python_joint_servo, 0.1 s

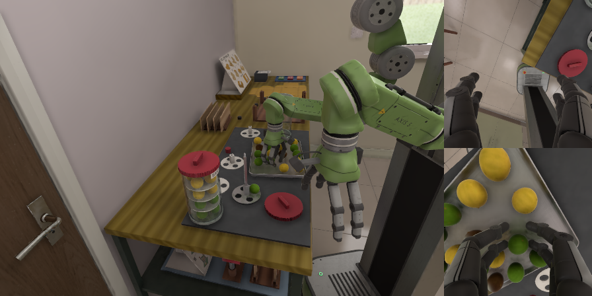R joints 17 -28 35 93 137 125 83, 355 -279 39, 0 0 -100, 81 59 0, 26, tips 18 -21 146, 18 21 146, -18 26 147, -18 -26 147. L joints 4 -44 95 67 105 165 -169, 402 222 246, 0 0 -100, 0 -100 0, 126, tips 18 74 147, 18 -74 147, -18 -74 147, -18 74 147. Torso joints 837. Base. Camera 646 591 632, -7 -87 -50, -99 13 -8
right.servo_j([0.294, -0.482, 0.608, 1.624, 2.383, 2.177, 1.454])
right.gripper.move(0.026)
right.move_thumb(0.018, -0.021, 0.146)
right.move_index(0.018, 0.021, 0.146)
right.move_middle(-0.018, 0.026, 0.147)
right.move_ring(-0.018, -0.026, 0.147)
left.servo_j([0.076, -0.772, 1.666, 1.169, 1.833, 2.875, -2.956])
left.gripper.move(0.126)
left.move_thumb(0.018, 0.074, 0.147)
left.move_index(0.018, -0.074, 0.147)
left.move_middle(-0.018, -0.074, 0.147)
left.move_ring(-0.018, 0.074, 0.147)
torso.move(0.837)
base.move(0.000, 0.000, 0.000)

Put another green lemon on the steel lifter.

right.servo_j([0.295, -0.482, 0.609, 1.623, 2.383, 2.178, 1.452])
right.gripper.move(0.016)
right.move_thumb(0.018, -0.018, 0.145)
right.move_index(0.018, 0.015, 0.144)
right.move_middle(-0.018, 0.014, 0.144)
right.move_ring(-0.018, -0.014, 0.144)
